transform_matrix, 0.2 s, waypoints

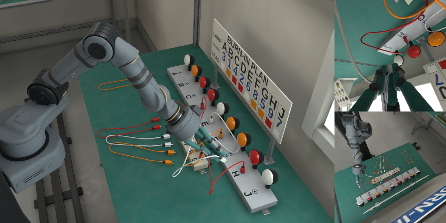R 521 -420 999, 37 -62 -70, 60 73 -33, 17. Base. Camera -146 -888 1945, 50 54 -68, 72 -69 -2
matrix: -0.711 0.598 0.369 0.521 0.295 0.731 -0.615 -0.420 -0.638 -0.329 -0.697 0.999; gripper: 0.017
base: 0.000 0.000 0.000

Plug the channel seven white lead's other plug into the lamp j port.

matrix: -0.928 0.123 0.352 0.551 -0.061 0.881 -0.469 -0.461 -0.368 -0.456 -0.810 0.999; gripper: 0.008
base: 0.000 -0.001 -0.001
